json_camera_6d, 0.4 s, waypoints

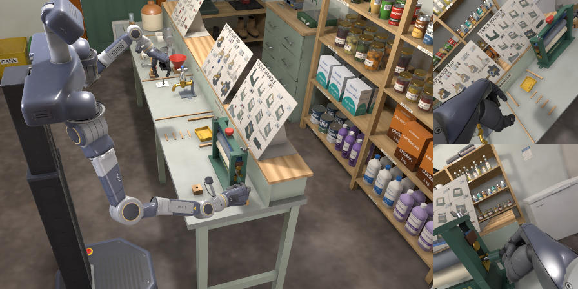R 104 166 1651, 23 -26 94, 96 -8 -26, 0, tips 21 44 80, 18 46 124, 6 44 74, -10 40 66, -22 38 60. L -268 -339 1946, -2 80 60, -100 0 -4, 19, tips 16 -24 125, 14 -72 125, 6 -43 74, -10 -41 66, -21 -39 60. Base. Camera 1243, 2 -79 -61
{"right": {"position": [0.104, 0.166, 1.651], "rotation": [-0.145, -0.962, -0.232, 0.963, -0.083, -0.256], "gripper": 0.000, "thumb": [0.021, 0.044, 0.080], "index": [0.018, 0.046, 0.124], "middle": [0.006, 0.044, 0.074], "ring": [-0.010, 0.040, 0.066], "little": [-0.022, 0.038, 0.060]}, "left": {"position": [-0.268, -0.339, 1.946], "rotation": [0.030, 0.605, -0.796, -0.999, 0.000, -0.037], "gripper": 0.019, "thumb": [0.016, -0.024, 0.125], "index": [0.014, -0.072, 0.125], "middle": [0.006, -0.043, 0.074], "ring": [-0.010, -0.041, 0.066], "little": [-0.021, -0.039, 0.060]}, "base": [0.000, 0.000, 0.000]}

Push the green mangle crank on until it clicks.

{"right": {"position": [0.100, 0.160, 1.660], "rotation": [-0.145, -0.962, -0.232, 0.963, -0.084, -0.256], "gripper": 0.000, "thumb": [0.021, 0.044, 0.080], "index": [0.018, 0.048, 0.124], "middle": [0.006, 0.043, 0.074], "ring": [-0.010, 0.040, 0.066], "little": [-0.022, 0.038, 0.060]}, "left": {"position": [-0.267, -0.339, 1.946], "rotation": [0.030, 0.605, -0.796, -0.999, 0.000, -0.037], "gripper": 0.019, "thumb": [0.016, -0.024, 0.125], "index": [0.013, -0.071, 0.125], "middle": [0.006, -0.044, 0.075], "ring": [-0.010, -0.041, 0.066], "little": [-0.022, -0.040, 0.059]}, "base": [0.000, 0.000, 0.000]}
